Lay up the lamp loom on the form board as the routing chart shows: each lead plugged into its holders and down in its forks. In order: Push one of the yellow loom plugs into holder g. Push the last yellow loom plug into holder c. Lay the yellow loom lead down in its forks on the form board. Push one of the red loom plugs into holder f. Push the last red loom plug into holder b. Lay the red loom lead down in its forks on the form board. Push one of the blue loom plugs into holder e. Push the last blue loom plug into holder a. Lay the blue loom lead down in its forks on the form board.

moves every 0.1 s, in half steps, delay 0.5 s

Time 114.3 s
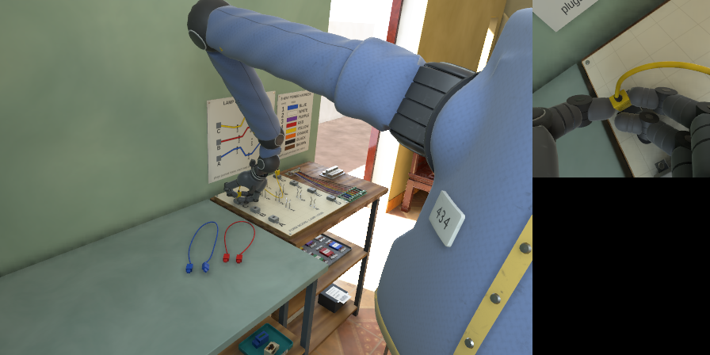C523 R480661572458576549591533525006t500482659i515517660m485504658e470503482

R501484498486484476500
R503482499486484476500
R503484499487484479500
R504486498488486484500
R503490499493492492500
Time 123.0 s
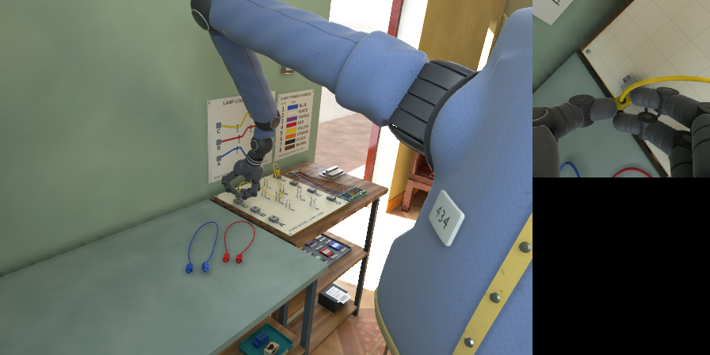C523 R480656568469589534595528515003t500485659i515518660m485502657e470493479

hold
R498498503499504502500
R496500511498508503500
R497500514497506505500
R498500512497502505500
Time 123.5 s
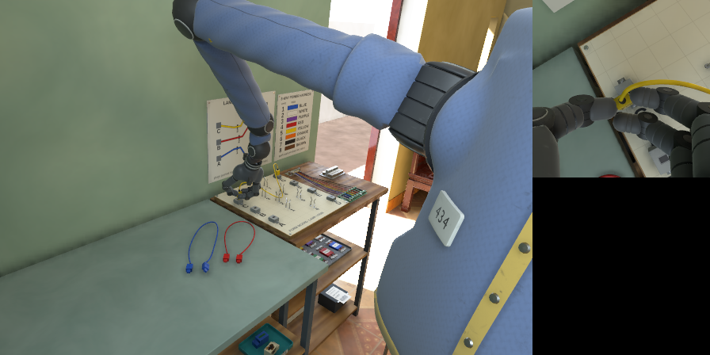C523 R481657568473587541595517526004t500484659i515518661m485503658e464496473

R499500506
hold
hold
hold
R503498502
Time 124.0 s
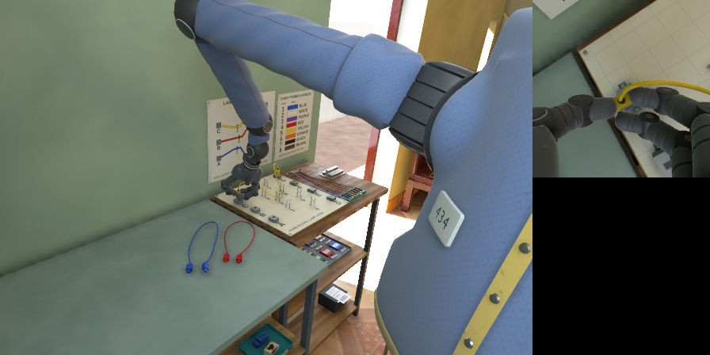C523 R480658571472587540595520522005t500484659i515517660m485504659e466497475

R505498503
R503500502
R503500499
R501502498
R501502498
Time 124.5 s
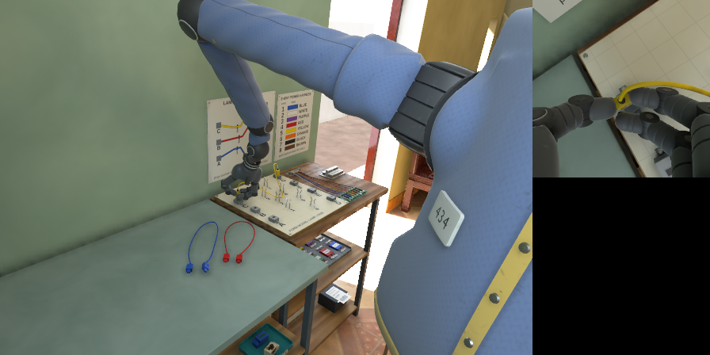C523 R479658571472587540595521522005t500484659i515517660m485504659e466497476

R501504498
R504506498t500504498
R502506497t500505498m500499499
Rt500506498i500493497
R501502498t500506497i500492497m500498499
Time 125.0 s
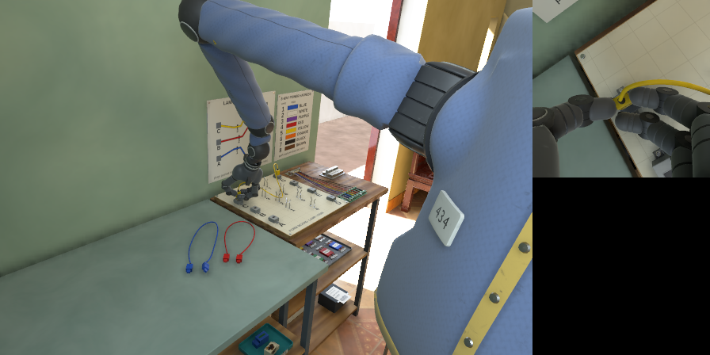C523 R480659572472587540595521522005t500484659i515517660m485504659e466498476

Rt500507497i500491496m500498499
Rm500498499
Rt500509495i500489495m500497498
R502496497t500514492i500485492m500494496
R500492496t500515491i500484492m500494496
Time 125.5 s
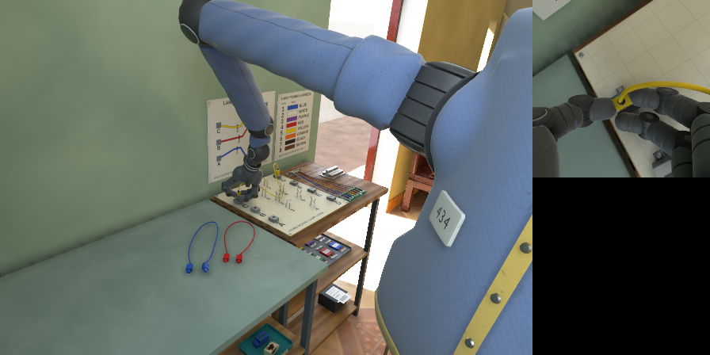C523 R480660572471587540595521522004t500484659i515517660m485504658e466499477

Rt500515491i500483491
Rt500512493i500485492m500498499
R501500498t500508495i500487494m500501501
R501502498t500506497i500489495m500502502
R502504497t500507496i500488494
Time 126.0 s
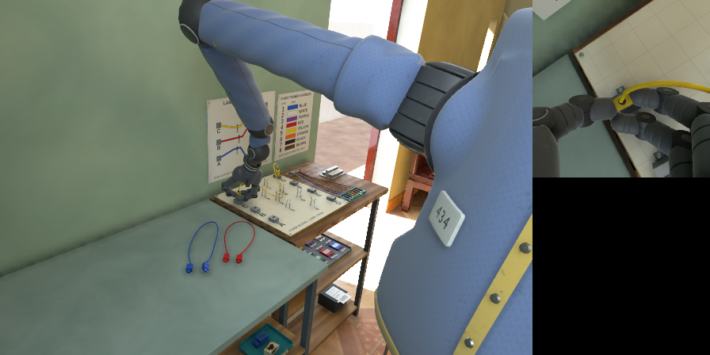C523 R480660572472587540595521522001t500485659i515518660m485499655e466499476

R501506498t500509495i500487494m500499500
R501508498t500511494i500486493m500498499
R502508497t500512493i500484492m500497498
R502506497t500513492m500496497e507508511
Rt500515491i500482491m500496497
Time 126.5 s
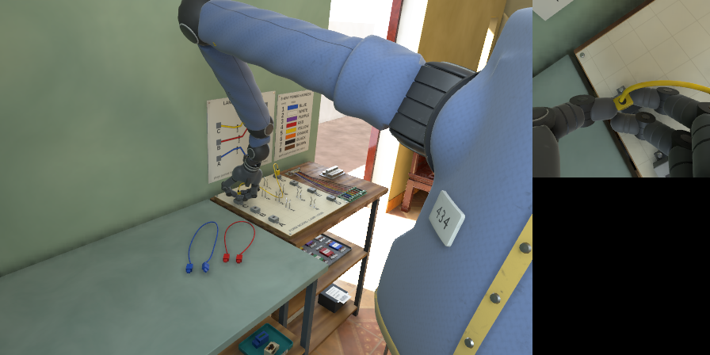C523 R480660572471587540595521522002t500485659i515518660m485500657e466499476

hold
hold
R500506496
R502510497
R502512497
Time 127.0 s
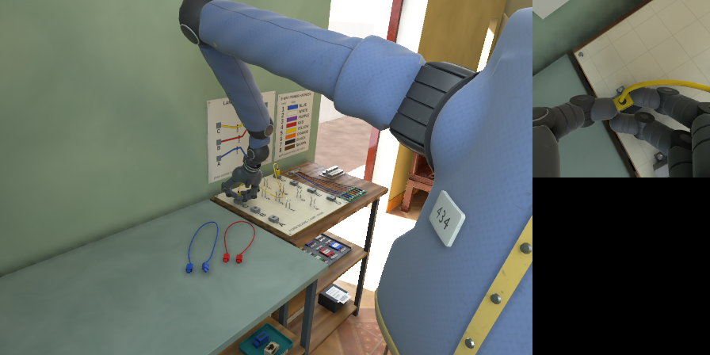C523 R480661572472587540595521522001t500485659i515518660m485498656e466499477

R502514497
R502514497
R502510497
R502512497
R502514497t500515491i500484493
hold
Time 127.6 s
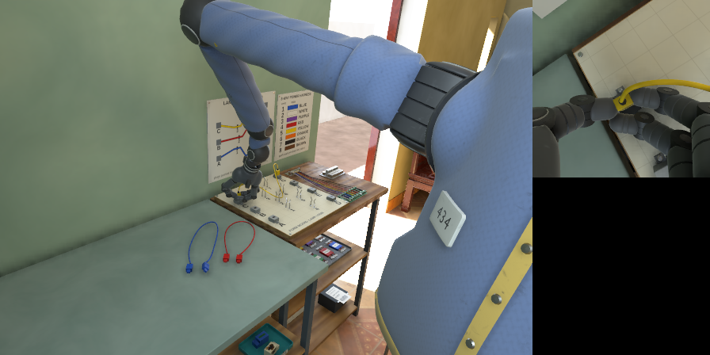C523 R480662572471587540595521522000t500485659i515518660m485498656e467500478

hold
R502502497t500512493i500487495
R501492498t500504498i500495499m500499500
R501490498t500499500i500501500m500501500
Rt500497500i500502500m500502500
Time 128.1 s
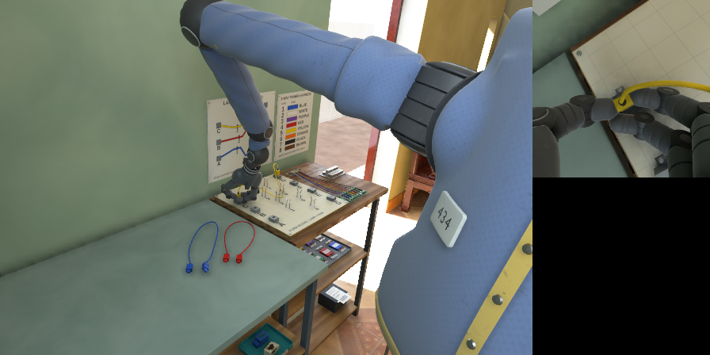C523 R479663572471587541595521522000t500486658i515518660m485498655e467501478

Rt500496500i500503500m500504500
R505494496t500496500i500504499m500505500
R510492487t500490500i500509499m500520502
R516486477t500493500i500506499m500518503
R524474466t500496500i500501500m500516504
R535460455i500496500e501474491
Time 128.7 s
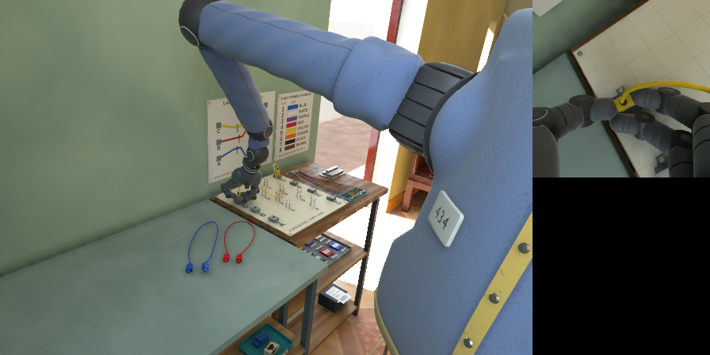C523 R479662572472587540595521522004t500483659i515520661m485500656e466500477

R545446450505502499500m500504501e494464478
R557438445513502498500e487464467
R574438439520504498500m500501500e479474460
R588442431525506496500e474486457
R595444427530508496500e473498459
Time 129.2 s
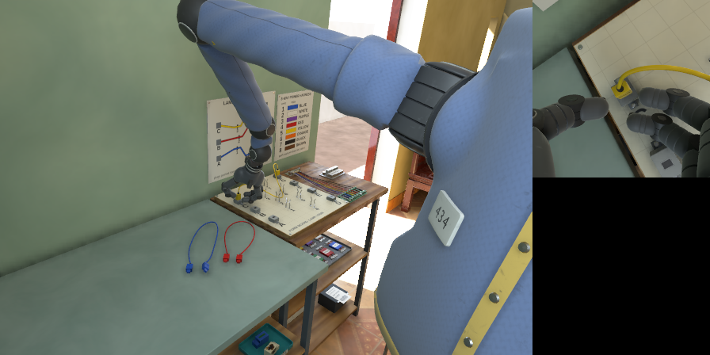C523 R482659568472587540595521522025t500475659i515527660m485519659e465497475

R597446427531508495500e469508457
R599446428532508493500e465522457
R595448430531508495500
R577458442524506495500
R558468459518506497500
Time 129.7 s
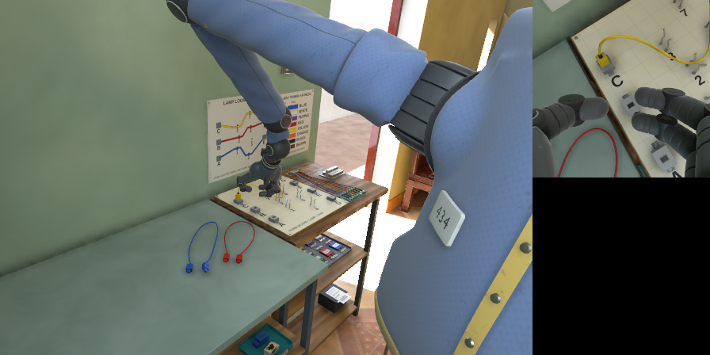C523 R502642551475580555596515522025t500475659i515523660m485523660e460486463

R548474468515506497500
R548474468515506497500e447584435
R541478473514504496500e452588438
R529482482e462580446
R520486489507502500500e466580451
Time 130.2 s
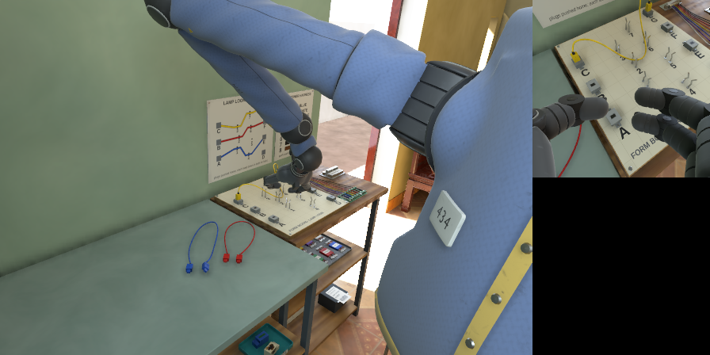C523 R523630535482566573598506519025t500475659i515523660m485523660e453491455

R518488492508502498500e466588446
R517488491e464604431
R515488490505502499500e462632409
R512490491507502500500e474644409
R508496493e489598443
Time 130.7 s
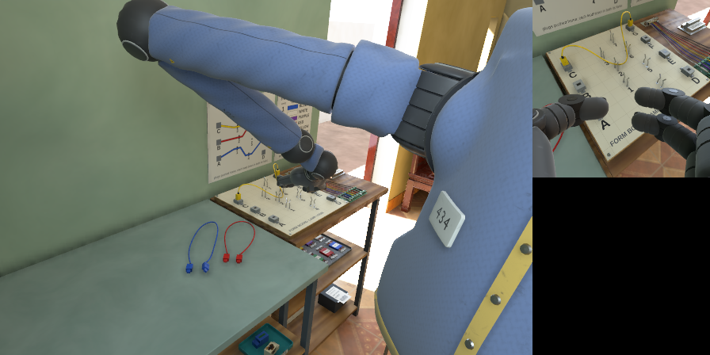C523 R534623527486558580599502516025t500475659i515523660m485523660e442511440

Re498540476
Re500510491
R503498499e502502497
Re502496501
Re502494501
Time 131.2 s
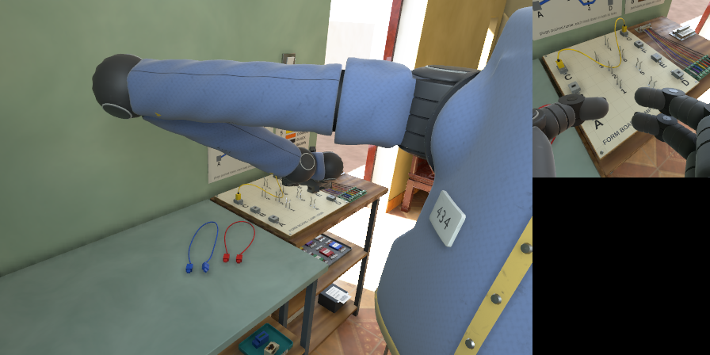C523 R537622524487555583599500516025t500475659i515523660m485523660e435538423

Re502492504
Re503488506
Re502488508
Re503488506
R504498498t500505500i500495500m500496500
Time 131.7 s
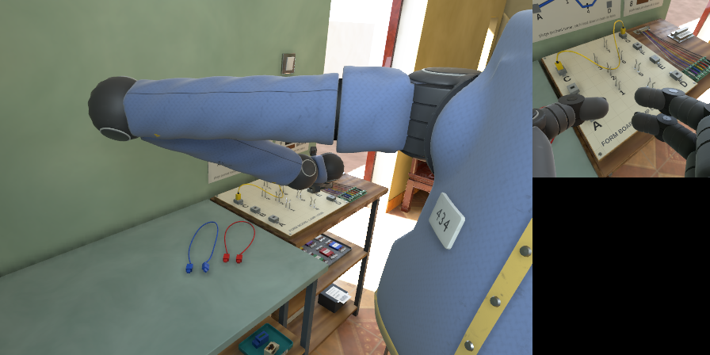C523 R537621525487554583599500515025t500475659i515523660m485523660e435541421

R502496504t500503499i500498499m500499500
R505498507497502501500t500507497i500494498m500495498
R503504506496502500500t500501499i500498499m500499499
R501510503493500500500t500505498i500495498m500495498
R499508502493500500500t500499502i500500501m500500501
R499504502t500502500i500498500m500498500
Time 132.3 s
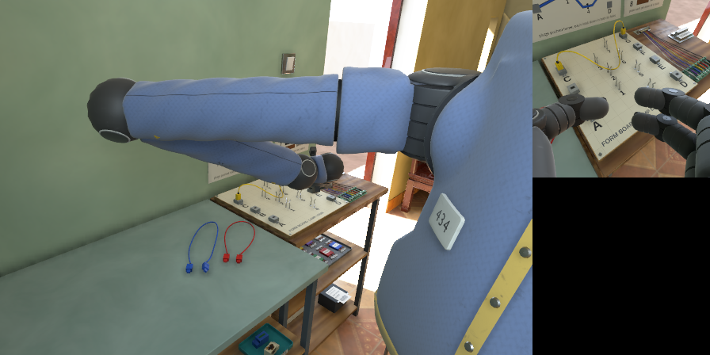C523 R537621525487554583599500515021t500477659i515521660m485521660e435538423

R496504502495500501500t500498502i500502502m500502502
R495504501495500501500m500501501
R500506504495502501500e545436551
R500504507496502500500e532460532
R499502506495500501500e530462531
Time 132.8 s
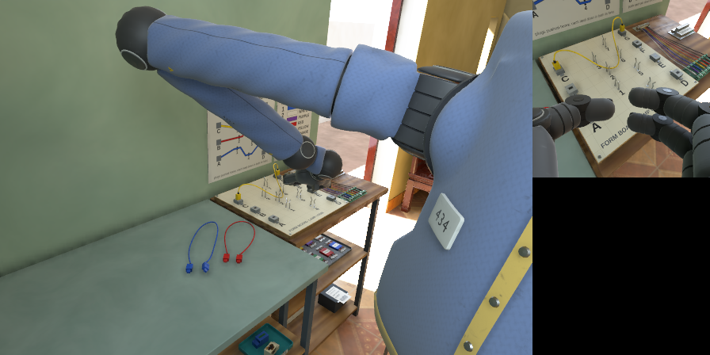C523 R537622528488557581599500514013t500481657i515517659m485518659e446504447

R499504511493500500500e537462535
R495512529486502501500e545456542
R490520550476504502500e550452545
R490524559473504503500e548462546
R487528566468506503500e533484535
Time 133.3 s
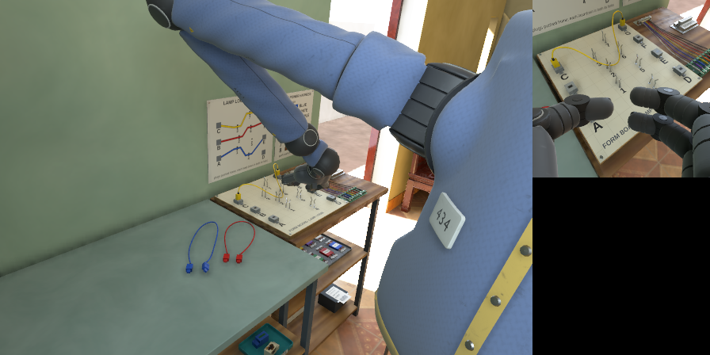C523 R536624530489560579599501513016t500480659i515518660m485519660e455490457

R484534585461508500500e534492538
R479540601454510499500e545500554
R481544609452512500500e556512571
R484546613450512499500e562530584
R482546607451512497500e570544591
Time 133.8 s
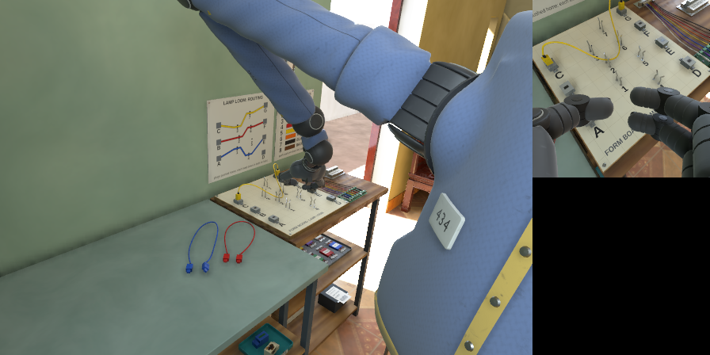C523 R534630541491573568600504509016t500480659i515518660m485519660e467480468

R484542601456512496500e578552593
R488534581465512496500e574556584
R492522558474508497500e565546567
R497510529488504498500
R500500507
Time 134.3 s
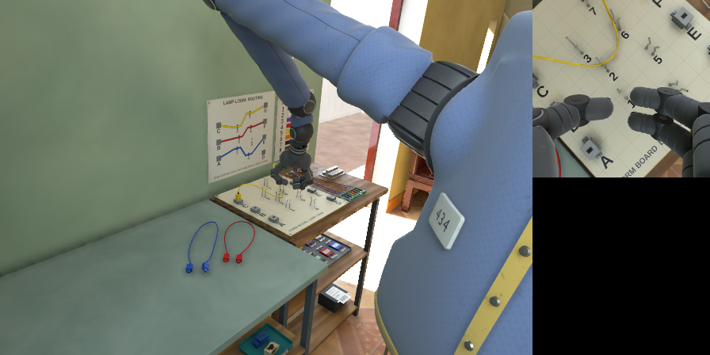C523 R529644569497595532600505496016t500480659i515518660m485519660e482484486

hold
hold
hold
hold
R502500501
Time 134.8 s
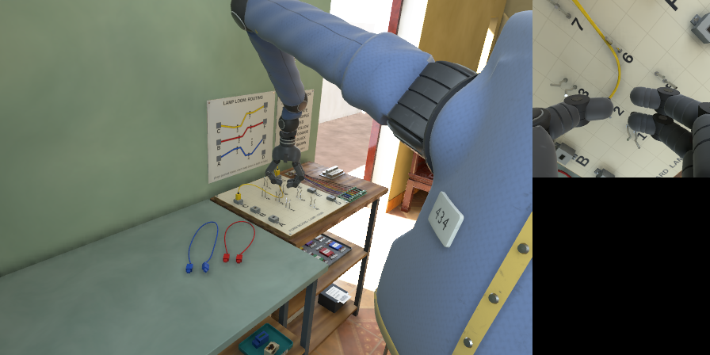C523 R526652585502600508599500487016t500480659i515518660m485519660e494491499

R500502500
R501500498
hold
hold
R503500499496508500500
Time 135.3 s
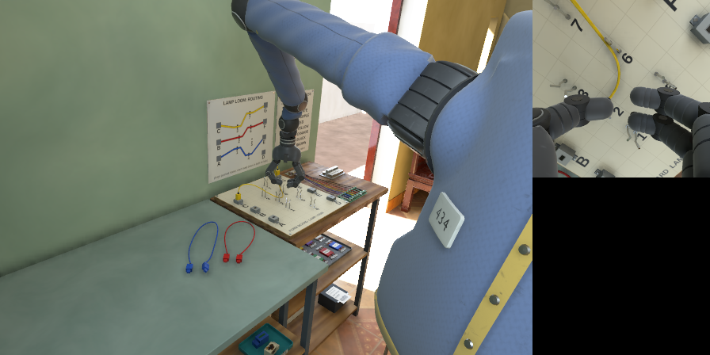C523 R526652585501600509599500487016t500480659i515518660m485519660e494491499

R501506503494518499500
R500512504490530497500
R499516506489536496500
R500522504490536494500
R498526503491530495500
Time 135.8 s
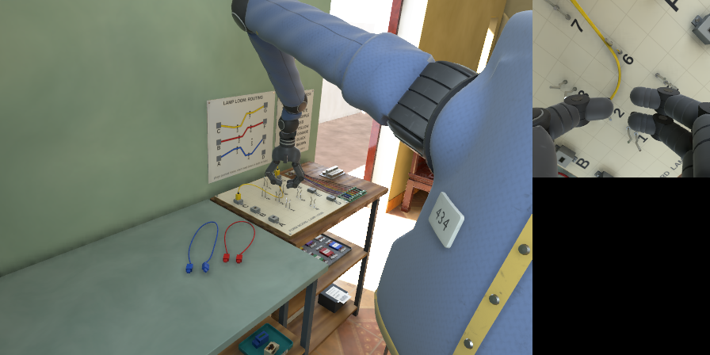C523 R526653586502600508599499485016t500480659i515518660m485519660e495492500

R499530502493520496500
R502534501497512498500
R501532498
R501526498
R502516497
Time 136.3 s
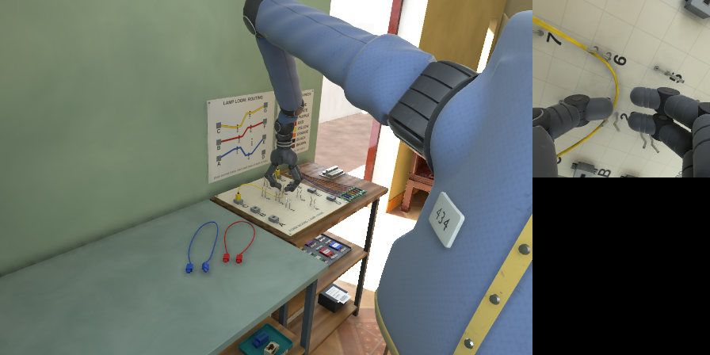C523 R525658587506600498591494459016t500480659i515518660m485519660e501494504

R504508498
hold
hold
Rt500504501i500496500m500496500
Ri500495500
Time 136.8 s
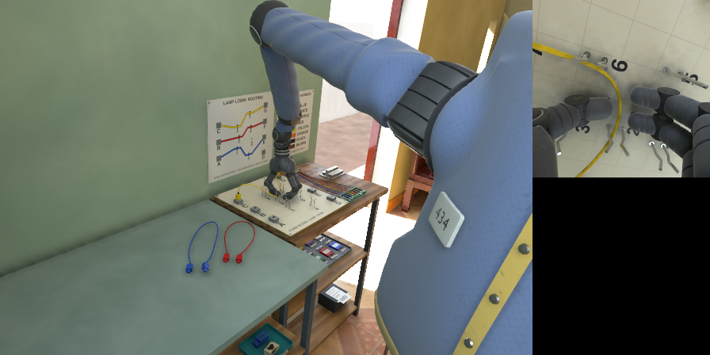C523 R525667588507600495587491452016t500480659i515518660m485519660e505501509

R502498497t500504501i500495500m500495500
R502496497t500503501i500495500m500495500
Rt500503501i500495500m500495501
R502494497t500503501i500495500m500495501
Rt500504500i500495500m500495500
Rt500504500
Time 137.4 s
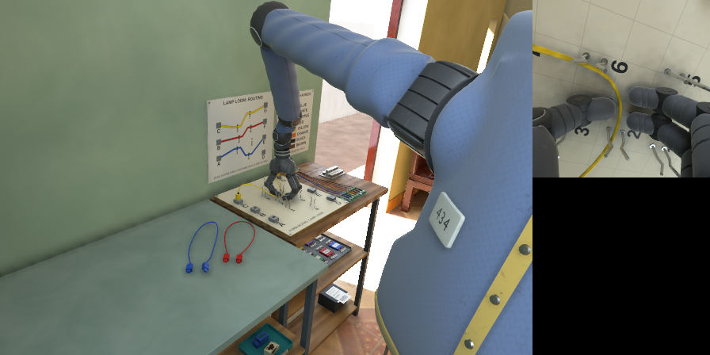C523 R525667588507600496587492452008t500484658i515515660m485515660e505502509

Rt500501499i500499499m500498499
Rt500502498i500497498m500496498
Rt500504497i500496498m500495497
hold
Rm500496498
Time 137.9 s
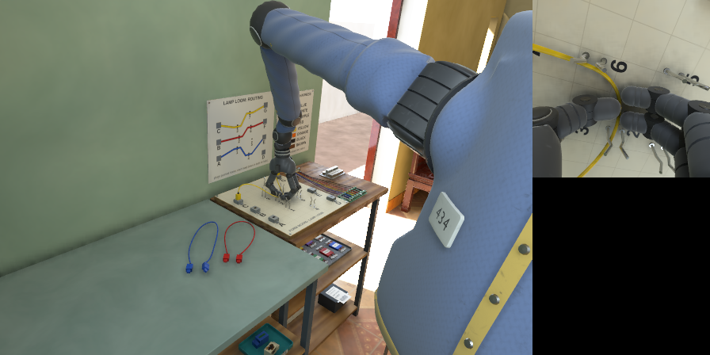C523 R525667587507600495587492452000t500489659i515508660m485509661e505501509

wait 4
R501490498
R501484498
R501478498
R501476498
R501474498
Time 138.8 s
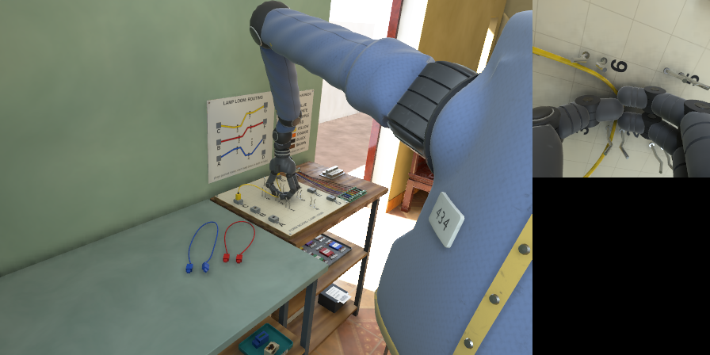C523 R525667587507600495587491452000t500491658i515505659m485507660e505501509

R499474497
R499480497
hold
hold
hold
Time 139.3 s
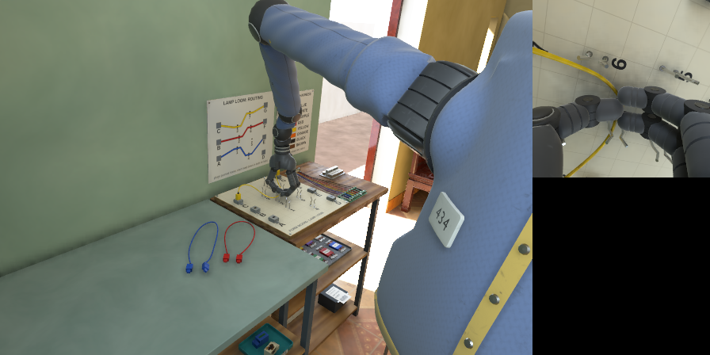C523 R525662588507600496587492452000t500491658i515505659m485507660e504498507

hold
hold
R501494498
hold
hold
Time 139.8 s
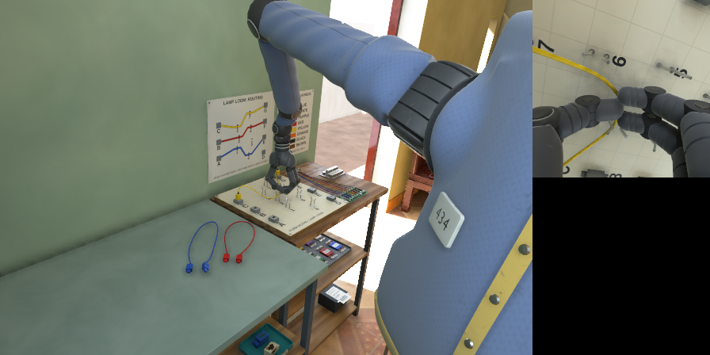C523 R524660588507600495587491452000t500491658i515505659m485507660e503497507

R502496497
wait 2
R502490497
R502480497
R499470497501496498500
R494462499499492497500
R483464506499486497500
R473472515499478497500
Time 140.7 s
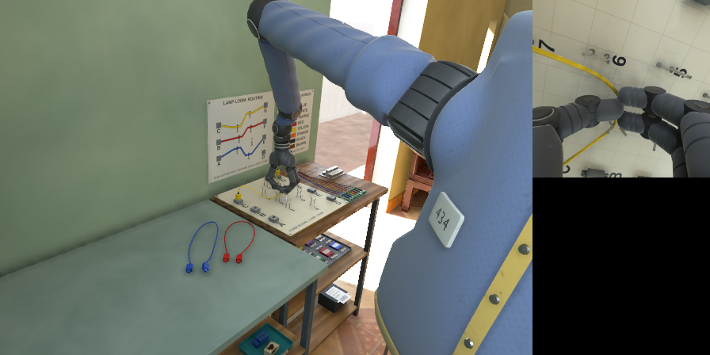C523 R524660587507600495587491452000t500491658i515505659m485507660e503496507

R465486521499472495500
R455498527499470495500
R451506529500468493500
R453508530500468493500
R463506525499472495500
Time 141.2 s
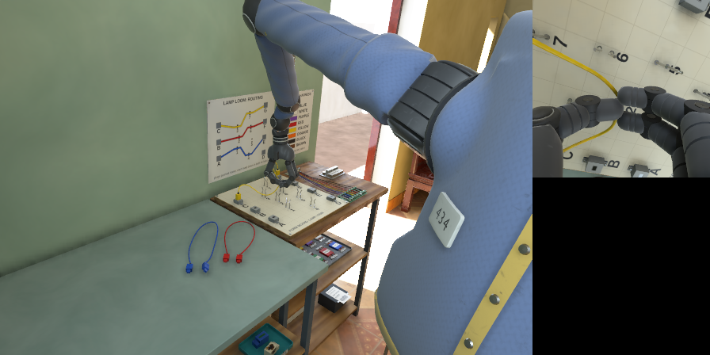C523 R521652588509600496591490459000t500491658i515505659m485507660e499494503

R477504517499480497500
R490500506
hold
hold
hold
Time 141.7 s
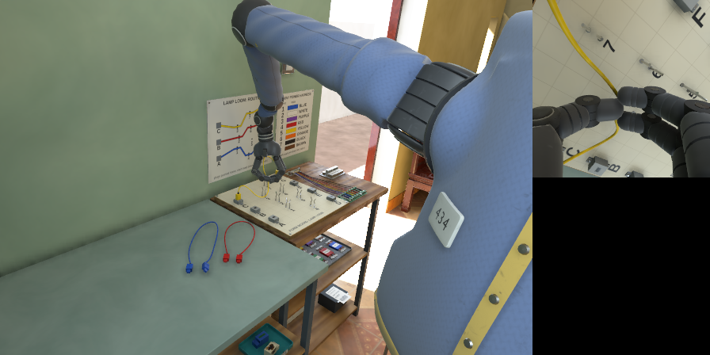C523 R510653596516599498597484484000t500491658i515505659m485507660e493501502

R500496496501498503500
R498494492500496507500t500499500i500503500m500501499
R496492486500494512500t500491501i500511501m500510500
R497492482499494513500t500485502i500517501m500516500e517494510
R497492485500494512500t500487501e517494510
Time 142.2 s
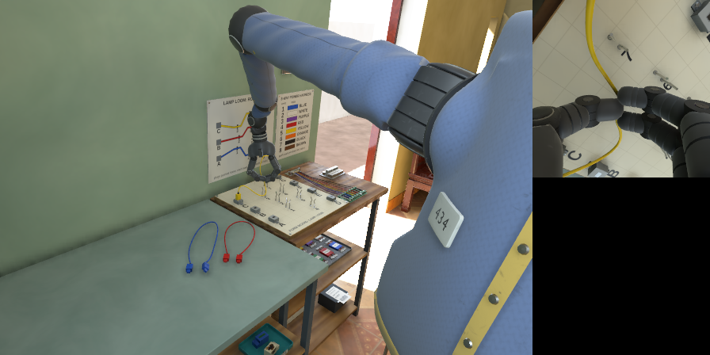C523 R507654598517598499598483493000t500491658i515505659m485507660e492505502

R497494489500496507500i500509500e515502511
hold
hold
R504496498m500501500
hold
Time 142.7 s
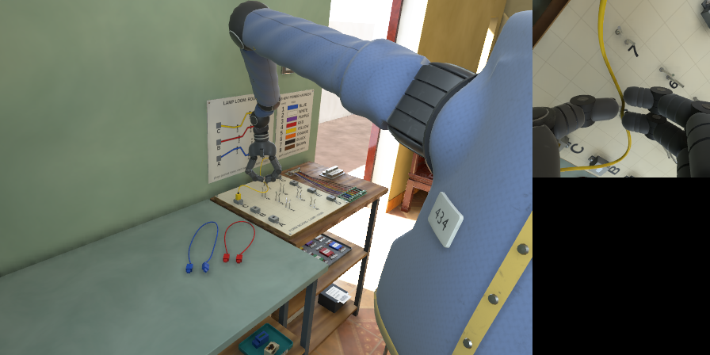C523 R505653596509600500600491497015t500480659i515518660m485518660e493500501

hold
hold
R502498501502494501500t500502499i500499499m500499499
R501498505502488501500t500504498i500498499m500497499
R503500511501480498500t500501500i500499500m500499500
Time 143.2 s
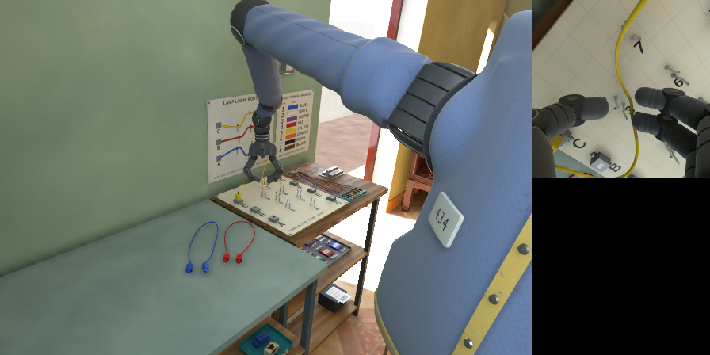C523 R505653595508600500600492498025t500475659i515523660m485523660e493500501

R504502516500474496500t500501500i500499500m500498500
R503506515499474497500t500503499i500497499m500497499
R504510514501476498500
R503514511503478499500t500499500i500500501m500500501
R500516507502482501500t500498501i500501501m500501501
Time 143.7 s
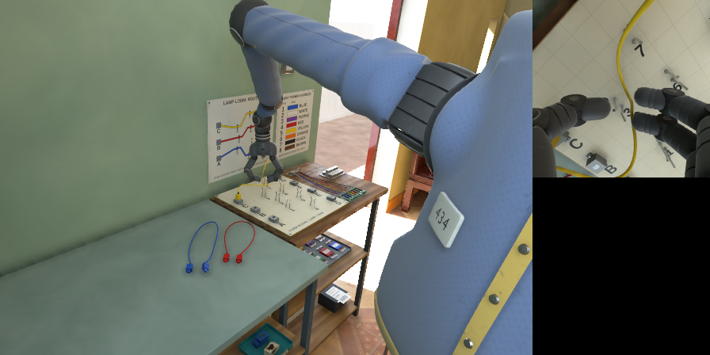C523 R505653597508600501599492507022t500478658i515522659m485522660e492502501

R501514503500486500500
R502510501500490500500t500499501
hold
hold
hold
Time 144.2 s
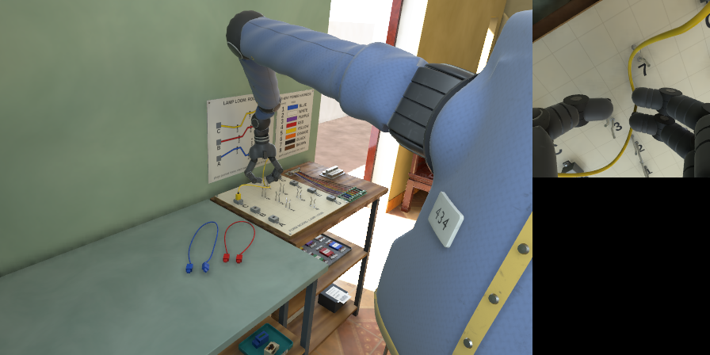C523 R505657601510599503596490527019t500479657i515521659m485520660e490508501

hold
R505498499499496502500
R509496501497488505500t500502499i500499499m500498499
R514496503495482509500t500501500i500498500m500499500
R518496505494476510500t500502500i500499500
R522496506493474512500t500503499i500498500m500498499
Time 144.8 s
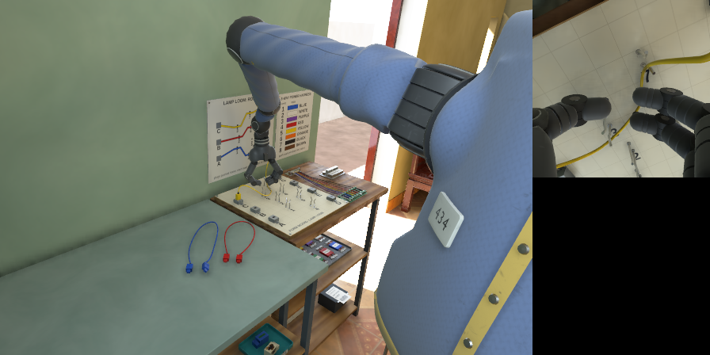C523 R505659601509599504594490532021t500478658i515521660m485521660e490511502

R520496505495476513500t500504498i500498499m500497499
R518504505496482511500t500499501i500500501m500500501
R512512507495490509500m500501501
R509518508496500507500
R507522508497506505500t500499500
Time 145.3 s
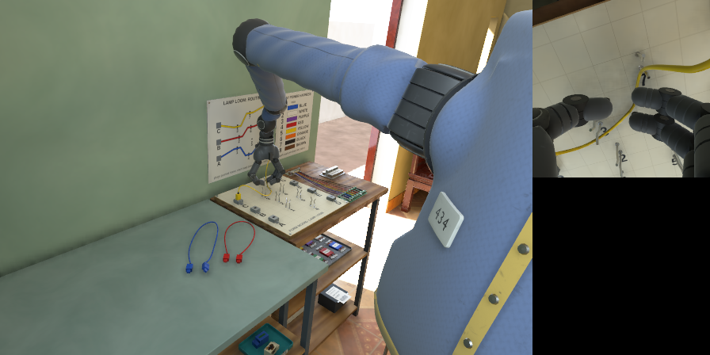C523 R508659602503600501588497547018t500479658i515520659m485520660e494512505

R504522505498508503500
R503520502501510503500
R503514499502510501500
R501508498500506500500
R499504497500504500500
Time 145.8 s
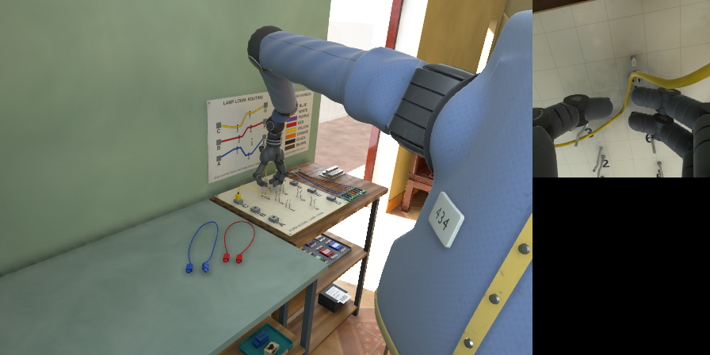C523 R511663605495600496584506554018t500479659i515520660m485519660e506517512

hold
hold
R502500497t500504500i500496500m500496500
Rt500505500
R500498496t500505500i500496500m500496500
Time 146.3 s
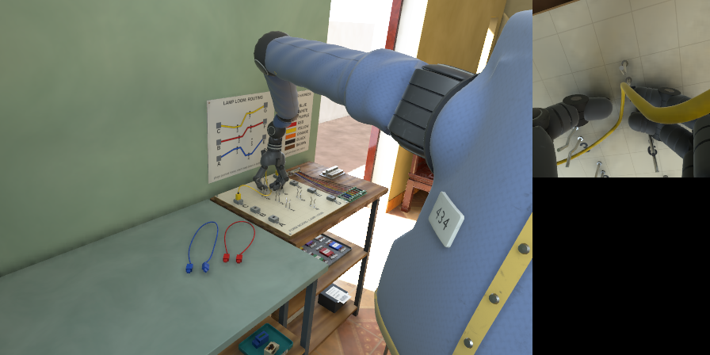C523 R511667606494600497587507548017t500479658i515519660m485519660e508519513

R500496496t500504500i500496501m500496501
Rt500503500i500496501m500496501
Rt500503500i500496501m500496501
Rt500504500i500495500m500495500
Rt500504500i500495500m500495500
Rt500504500i500495500m500495500
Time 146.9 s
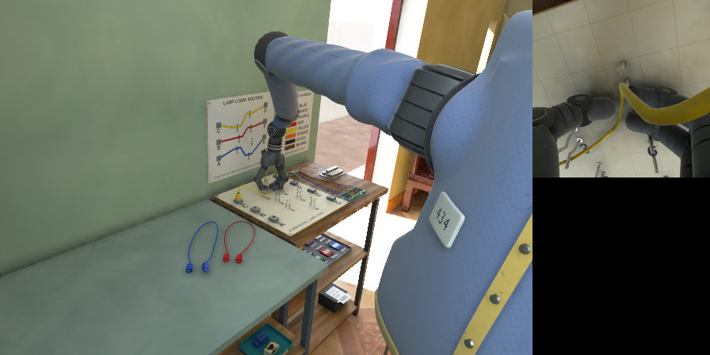C523 R511667606494600497588507548009t500484658i515515659m485515659e508520513

R502496497t500504500i500495500m500495500
Rt500504500i500495500m500495500
Rt500505499i500495499
Rt500502498i500497498m500498498
Rt500504497i500496497m500496497
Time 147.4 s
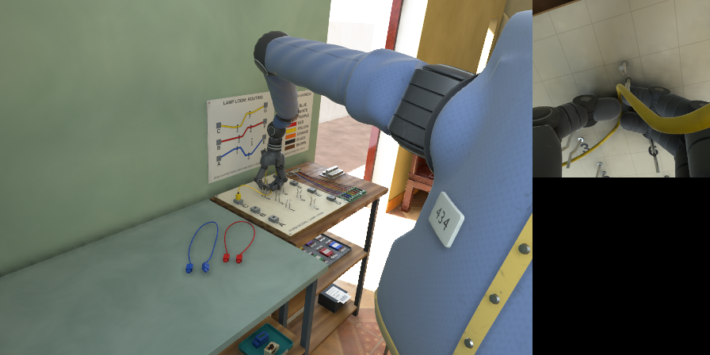C523 R511667606494600497588507548000t500489659i515509660m485508660e508519513

Rt500506496i500495497m500495497
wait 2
R500492496500498500500
R499486495
R498480492501496498500
R499474490502496497500
